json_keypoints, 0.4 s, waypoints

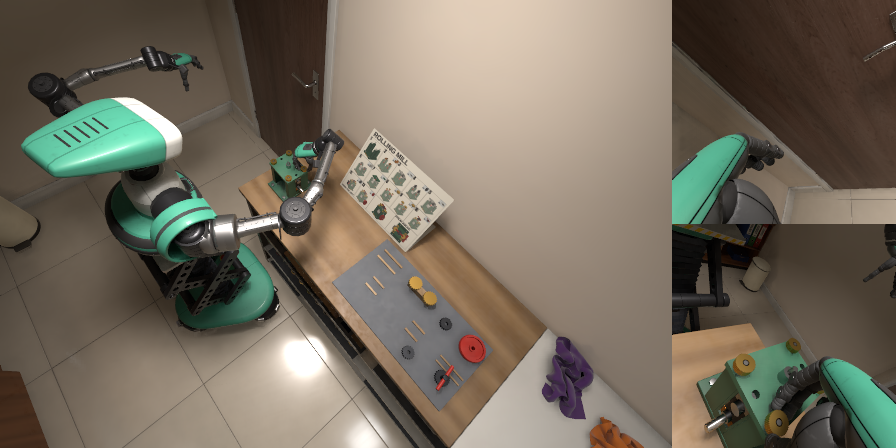R 512 -95 153, -1 1 -100, -49 87 2, 21, tips 15 27 125, 24 63 126, 6 62 126, -10 40 66, -22 40 59. L 384 485 258, 18 11 -98, -85 -48 -21, 96, tips 15 12 123, 21 -106 124, 4 -106 125, -13 -107 122, -28 -104 102. Base. Camera 41 -734 1187, 35 31 -88, 76 -64 7
{"right": {"points": [512.8, -96.4, 272.7, 521.4, -112.3, 152.3, 501.6, -77.0, 153.0], "thumb": [14.7, 26.7, 124.7], "index": [24.1, 62.9, 125.7], "middle": [6.4, 61.6, 126.1], "ring": [-9.9, 40.3, 66.1], "little": [-21.6, 39.5, 59.2]}, "left": {"points": [362.2, 472.5, 375.0, 334.2, 457.5, 245.6, 433.0, 513.4, 269.8], "thumb": [15.1, 12.0, 123.1], "index": [21.1, -105.7, 124.2], "middle": [4.0, -106.2, 125.3], "ring": [-12.5, -106.9, 121.5], "little": [-28.1, -104.4, 102.2]}, "base": [0.0, 0.0, 0.000]}

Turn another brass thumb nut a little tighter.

{"right": {"points": [513.1, -97.1, 272.5, 517.0, -104.6, 152.3, 506.5, -86.0, 152.7], "thumb": [18.8, 60.7, 111.8], "index": [21.5, 47.7, 119.9], "middle": [5.4, 47.5, 118.7], "ring": [-9.8, 40.3, 61.4], "little": [-20.7, 39.6, 55.7]}, "left": {"points": [362.3, 472.0, 375.2, 334.3, 457.1, 245.8, 433.1, 513.0, 270.0]}, "base": [0.1, -0.2, -0.001]}
